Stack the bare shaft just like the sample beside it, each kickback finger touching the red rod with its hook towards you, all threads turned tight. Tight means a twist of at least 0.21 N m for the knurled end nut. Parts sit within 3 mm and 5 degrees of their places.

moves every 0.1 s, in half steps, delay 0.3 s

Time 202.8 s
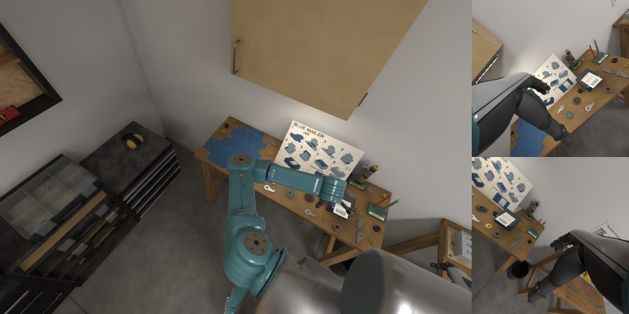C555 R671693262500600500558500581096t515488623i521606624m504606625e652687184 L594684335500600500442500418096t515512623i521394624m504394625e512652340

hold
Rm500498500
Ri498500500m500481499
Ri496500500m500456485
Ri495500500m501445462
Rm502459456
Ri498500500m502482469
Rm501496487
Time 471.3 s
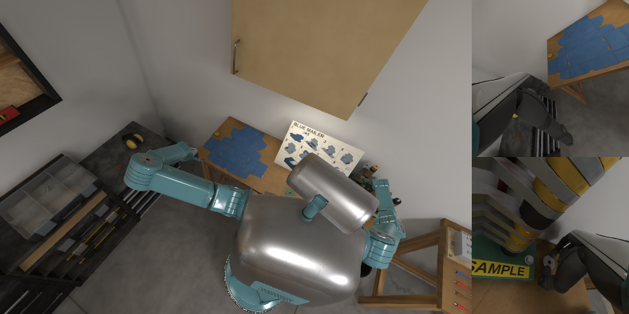C555 R720787390500600500587500550012t517527607i517565608m507544566e672719313 L455740401499599483494483402096t515512623i521394624m504394625e435643332

R490386458499510501500
R492388448499512501500e542458444
R495394438499512501500
R498400426499510501500
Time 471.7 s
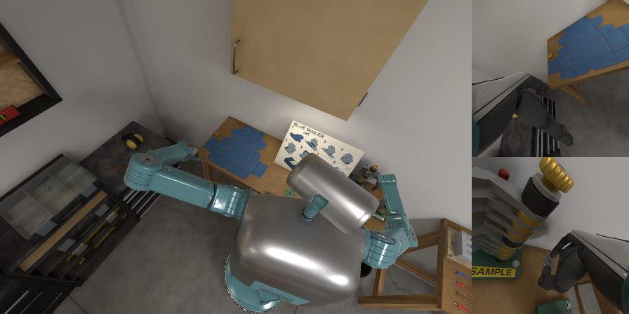C555 R718768386500600500590500544012t517527607i517565608m507544563e678716305 L455740401499599483494483402096t515512623i521394624m504394625e435643332

R501412415499510501500
R503428409499510501500
R505454422499508501500
R505478439499506501500
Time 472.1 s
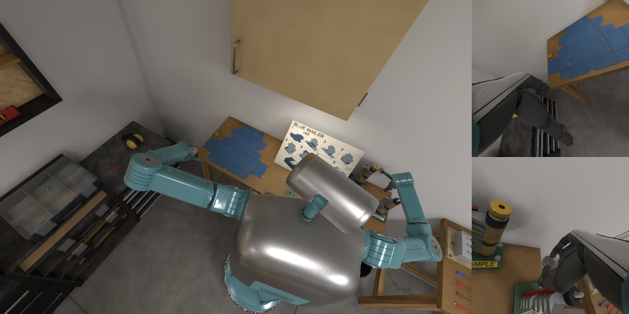C555 R717745372501600501593499537012t517527607i517565608m507544563e686706291 L455740401499599483494483402096t515512623i521394624m504394625e435643332

R503494462499504501500
R501500482
R501502493499502501500
hold
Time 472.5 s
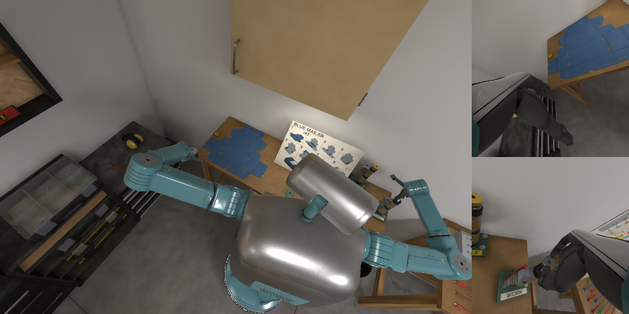C555 R718737356501600500595499532012t517527607i517565608m507544563e690694276 L455740401499599483494483402096t515512623i521394624m504394625e435643332

hold
hold
hold
R497506500
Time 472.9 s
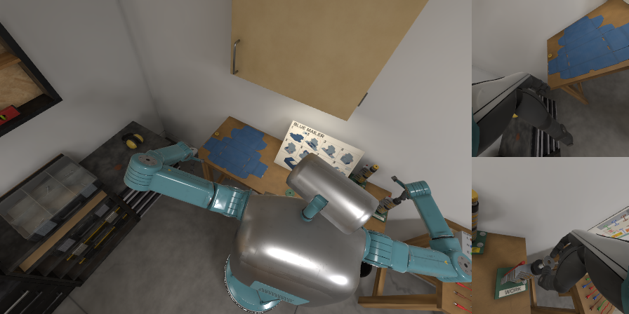C555 R719737355500600500595500531012t517527607i517565608m507544563e691691273 L455740401499599483494483402096t515512623i521394624m504394625e435643332

R497512500
R497510500
R500504500
hold
hold
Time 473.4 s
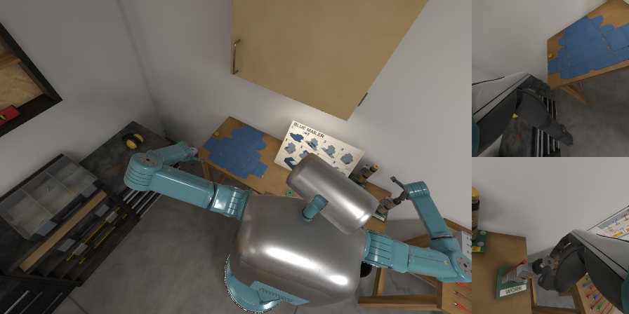C555 R718739355500600500595500531012t517527607i517565608m507544563e691692274 L455740401499599483494483402096t515512623i521394624m504394625e435643332

R500502500
R500506500
R500510500
R500512500503500500500
R500512500
R500510500500500500500
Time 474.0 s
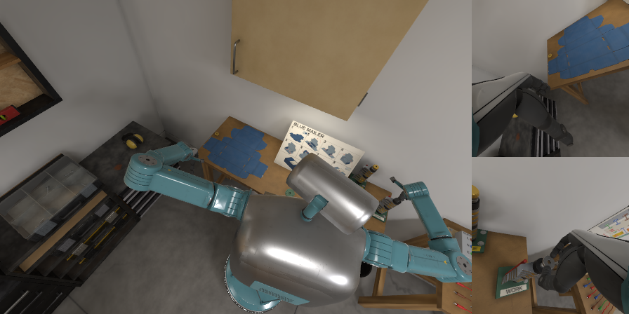C555 R718740355500600500595500531012t517527607i517565608m507544563e690692273 L455740401499599483494483402096t515512623i521394624m504394625e435643332

R500500500
hold
hold
hold
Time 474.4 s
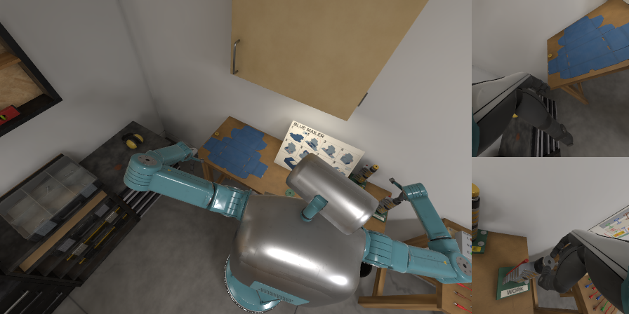C555 R718741355500600501595499531012t518527607i518565607m507544563e690693273 L454740401499599483494483402096t515512623i521394624m504394625e435643332

hold
R499500501
hold
R499502501
